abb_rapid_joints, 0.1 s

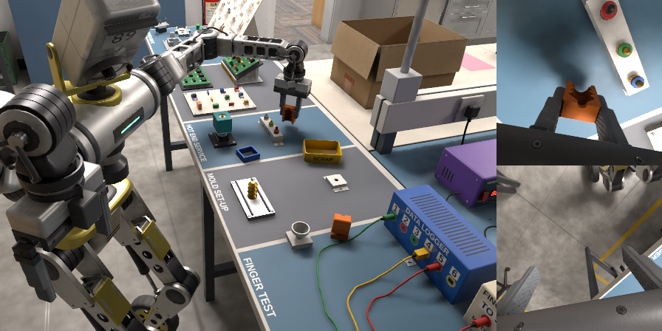R joints 23 134 -1 111 137 -97 14, 268 -380 288, 0 0 -100, 0 100 0, 110. L joints 123 90 -121 89 -90 93 -96, 355 545 53, 0 0 -100, -100 9 0, 40. Torso joints 375. Base. Camera 588 -675 723, -23 78 -59, 95 32 4
T_ROB_R: MoveAbsJ [22.6,133.8,-1.1,110.7,137.4,-97.0,14.1], vmax, fine, tool0;
T_ROB_R: g_MoveTo 110.0;
T_ROB_L: MoveAbsJ [123.3,90.4,-120.6,89.2,-90.1,92.7,-96.1], vmax, fine, tool0;
T_ROB_L: g_MoveTo 39.5;
Set_torso [375.5];
Set_base [0.0,0.0,0.0];

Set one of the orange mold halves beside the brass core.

T_ROB_L: MoveAbsJ [125.9,89.8,-115.4,92.4,-89.3,100.5,-89.3], vmax, fine, tool0;
T_ROB_L: g_MoveTo 31.2;
Set_base [-0.1,0.0,0.0];
